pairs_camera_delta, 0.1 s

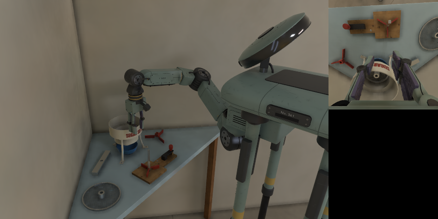R -128 84 1206, 1 90 43, -67 33 -67, 44. Base. Camera 800, -1 -90 -43

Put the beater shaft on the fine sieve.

position x=+31 y=+30 z=-35 rotation rx=-0.2 ry=-1.2 rz=-1.1 | base forward=+0 left=+0 turn_left=+0.0
